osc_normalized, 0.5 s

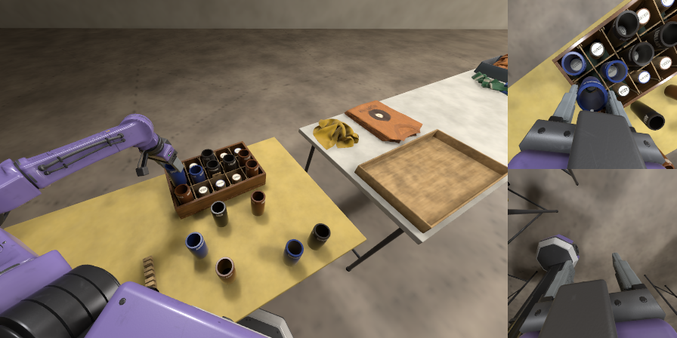R 306 -543 219, 0 0 -100, -10 -100 0, 72. L 489 453 177, 27 0 -96, -1 -100 0, 54. Base. Head 18 49. Camera 125 24 702, 63 20 -75, 30 -95 0

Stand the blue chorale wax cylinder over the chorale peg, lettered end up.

[0.000, 0.000, 0.000, 0.000, 0.000, 0.000, -0.54, 0.003, 0.002, -0.289, 0.000, 0.000, 0.000, 0.01, 0.000, 0.000, 0.000, 0.000, 0.000]
